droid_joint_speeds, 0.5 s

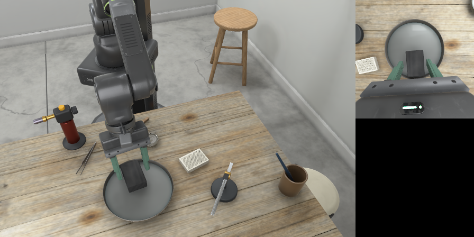R joints -34 45 76 2 41 -6, 606 299 68, 24 19 -95, 62 -78 0, 62. Torso joints 393. Camera 991 525 709, -67 -18 -72, -26 97 0

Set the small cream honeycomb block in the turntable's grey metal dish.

[-0.24, -0.12, 0.10, -0.05, 0.00, 0.17, 0.14, 0.000]
